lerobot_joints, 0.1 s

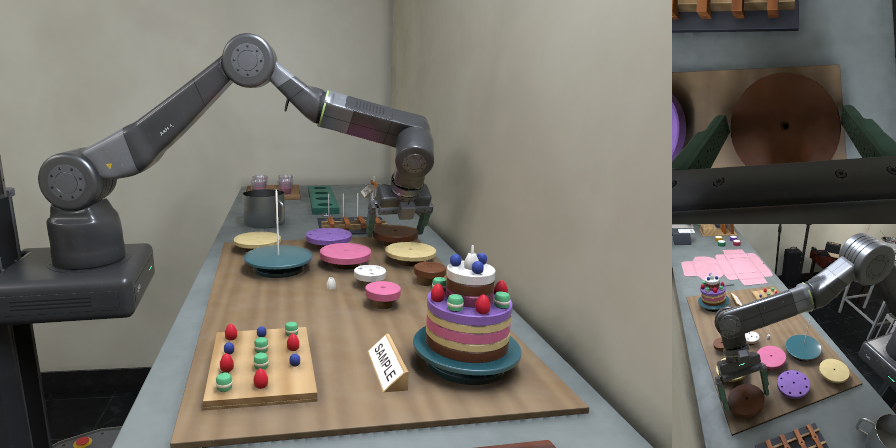R joints 7 64 41 32 81 75, 738 -26 44, -1 53 -85, 100 2 0, 110. Torso joints 449. Base. Camera 423 -1140 357, 15 96 -25, 99 -16 0
{"j1.pos": 7.4, "j2.pos": 64.2, "j3.pos": 41.0, "j4.pos": 31.9, "j5.pos": 81.4, "j6.pos": 74.8, "grip.pos": 100, "t1.pos": 449.1, "forward.pos": 0.0, "left.pos": 0.0, "turn_left.pos": 0.0}

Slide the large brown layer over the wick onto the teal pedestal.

{"j1.pos": 7.4, "j2.pos": 64.1, "j3.pos": 41.2, "j4.pos": 31.9, "j5.pos": 81.3, "j6.pos": 75.1, "grip.pos": 100, "t1.pos": 449.1, "forward.pos": 0.0, "left.pos": 0.2, "turn_left.pos": 0.0}
